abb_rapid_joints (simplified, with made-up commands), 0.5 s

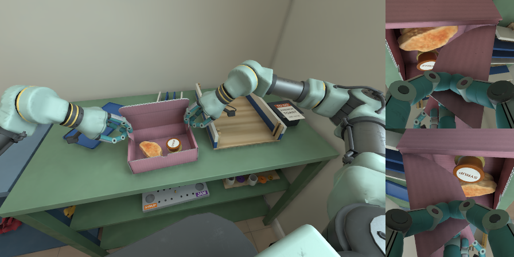R joints 80 64 -75 115 -107 67 77, 519 -219 157, 39 52 -76, -72 69 10, 2, tips 0 -7 145, 6 1 146, -9 9 149. L joints 73 29 -61 98 -120 85 64, 558 5 158, 19 -63 -76, 91 40 -10, 2, tips 0 7 145, 6 -1 145, -9 -10 149. Torso joints 401. Base. Head -25 43. Camera 101 -35 542, 67 -31 -68, -42 -91 0
T_ROB_R: MoveAbsJ [80.0,64.5,-74.7,115.2,-107.1,66.5,77.3], v10, fine, tool0;
T_ROB_R: g_MoveTo 1.6;
T_ROB_R: Set_thumb [0.0,-6.7,144.7];
T_ROB_R: Set_index [6.5,0.8,145.6];
T_ROB_R: Set_middle [-9.4,9.3,149.0];
T_ROB_L: MoveAbsJ [72.8,29.0,-60.9,97.7,-120.5,84.7,64.2], v10, fine, tool0;
T_ROB_L: g_MoveTo 1.6;
T_ROB_L: Set_thumb [0.0,6.7,145.1];
T_ROB_L: Set_index [6.4,-1.1,145.1];
T_ROB_L: Set_middle [-9.2,-9.6,149.1];
Set_torso [400.7];
Set_base [0.0,0.0,0.0];
Set_head [-24.5,42.6];

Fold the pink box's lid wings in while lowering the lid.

T_ROB_R: MoveAbsJ [73.6,70.0,-76.1,125.5,-120.1,54.1,73.7], v100, fine, tool0;
T_ROB_R: g_MoveTo 12.3;
T_ROB_R: Set_thumb [0.0,8.3,135.9];
T_ROB_R: Set_index [-14.8,-8.3,131.1];
T_ROB_R: Set_middle [14.8,-8.6,129.6];
T_ROB_L: MoveAbsJ [66.3,34.5,-61.9,109.6,-127.8,73.7,56.8], v100, fine, tool0;
T_ROB_L: g_MoveTo 11.7;
T_ROB_L: Set_thumb [0.0,-8.1,136.8];
T_ROB_L: Set_index [-13.4,7.8,131.6];
T_ROB_L: Set_middle [15.2,8.7,129.6];
